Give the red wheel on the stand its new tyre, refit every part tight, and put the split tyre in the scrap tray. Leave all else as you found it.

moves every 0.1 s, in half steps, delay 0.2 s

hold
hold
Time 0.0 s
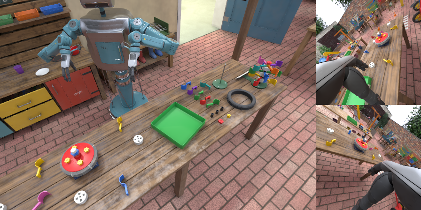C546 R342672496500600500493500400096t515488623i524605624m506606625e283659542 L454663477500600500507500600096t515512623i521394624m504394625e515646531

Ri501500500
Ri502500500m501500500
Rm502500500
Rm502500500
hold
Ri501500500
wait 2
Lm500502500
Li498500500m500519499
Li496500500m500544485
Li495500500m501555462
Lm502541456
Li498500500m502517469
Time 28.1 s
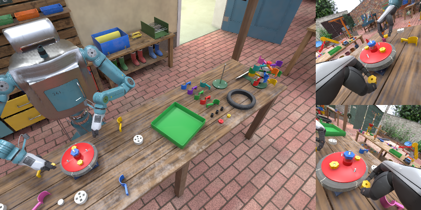C546 R351709345515595527588500452010t515531624i516567625m506545563e258678373 L397715401470595496489501599010t516470624i516435625m507456563e436693492

R490570495 L500552500
R498562500 L502536500
R500550500 L500524500t501489497i501511497
R500536500 Lt500496499i500504499
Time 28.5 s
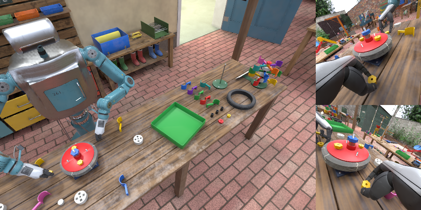C546 R346723343513595529591500459010t515531624i516567625m506545563e258682377 L397728402469595497490500599010t516470624i516435625m507455563e433695495

R500522500t502510497i501490498 L500504500t500501500i500499500
R500512500t500504499i500497499 Lt500501500
Rt500499500i500501500 Lt500502500i500498500
Rt500499500i500501500 Lt500502500i500498500
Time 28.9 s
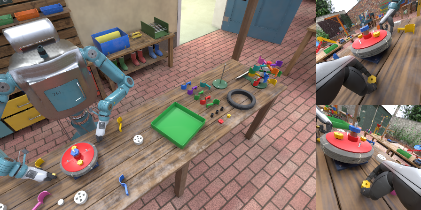C546 R346730343513595529591500459010t515531624i516568625m506545563e258684378 L397730402469595497490500599013t515472624i515433625m507455563e433696495

Rt500498500i500501500 Lt500507500i500494500m500500502
Rt500498500i500502500 Lt500507500i500494500m500501506
Rt500492500i500506500m500500502 Lt500506500
Rt500491500i500506500m500499506 Lm500500506
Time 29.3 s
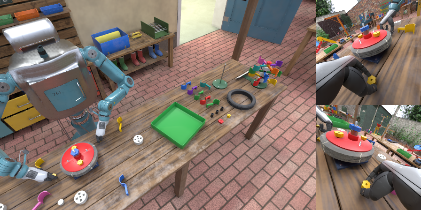C546 R346730343513595529591500459013t515529624i515570625m506545563e258684378 L397730402469595497490500599019t515476624i515429625m507455564e433696495

Ri500503500 Lm500500506
Ri500499500m500500506
R500488500i500499500m500500506 L500488500
R500470500 L500468500m500500501
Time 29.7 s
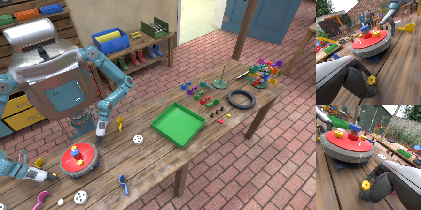C546 R346730343513595529591500459024t515521624i515575625m506544568e258684378 L397730402470595497490500599024t515480624i515426625m507456572e433696495

R502446500m500500503 L498442498498502500500
R506428500498498500500 L496422496498506498500t500499500
R518422505496490500500 L489418487498512492500t500498500i500502500
R534426508494480500500i500501500 L477428477495520484500t501493499i501507499m500500499
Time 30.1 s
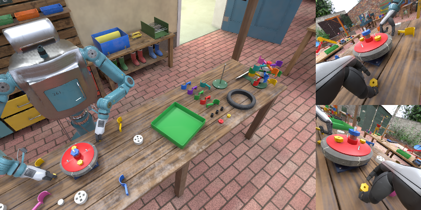C546 R347722343513595528591500459024t515520624i515574625m506544574e257680375 L397721401470595497491501600024t515481624i515426625m507456574e435693492

R549442511490474501500 L470444468493526480500t500498500i500502500m500500501
R557460513488470501500t501505500i500496500 L470460466493530478500t500493499i500507499m500500499
R561474516488466499500t501502500i500498500 L470472466493530478500t499501500i499499500m500500501
R563482514488466499500t500502500 L468480468491530477500i500498500
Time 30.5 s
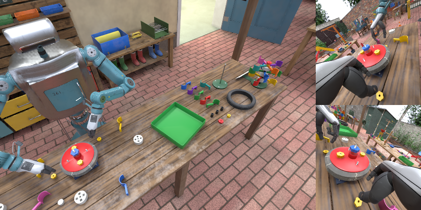C546 R354708345508597524596498473024t515520624i515575625m506544574e266678369 L393707396481598497506504600018t516476624i516430625m507457574e437689479

R563486514486466499500t500508499i500493499m500500498 L468484468491530477500
R561486516486466499500t500501500i500499500m500500501 L470484466491530477500t500502501
R561486516486466499500t500506499i500493499m500500499 L470484466491530479500
R561486514486468499500t500496501i500502501m500500501 L468484468491530479500
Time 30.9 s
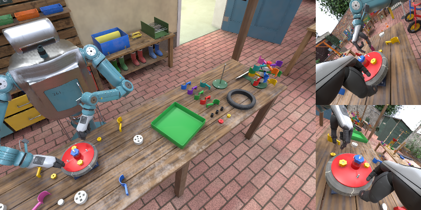C546 R367704347503599516600497498015t515526624i515570625m506544573e281678365 L387703389497600494529507595019t515477624i515429625m507457574e435685467

R561486514486468499500 L468486468493530478500
R561486516488466501500 L470486468493530478500
R557492515488468499500 L470486468491530477500
R551504513488472499500t500499500 L470486468491528479500
